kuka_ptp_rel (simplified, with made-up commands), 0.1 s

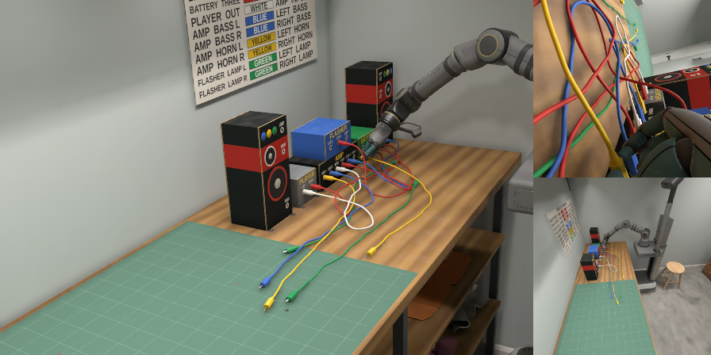R joints 27 64 16 67 -129 -55 28, 620 -13 31, 48 17 -86, -3 98 18, 3, tips 15 28 91, 16 48 92, 6 38 53. Torso joints 547. Base. Camera -145 1584 664, 54 -77 -35, -83 -55 -7

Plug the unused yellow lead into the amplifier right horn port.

PTP_REL {A1 -0.71, A2 0.39, A3 -0.54, A4 -1.17, A5 -0.27, A6 -0.14, A7 1.62}
GRIP(0.0)
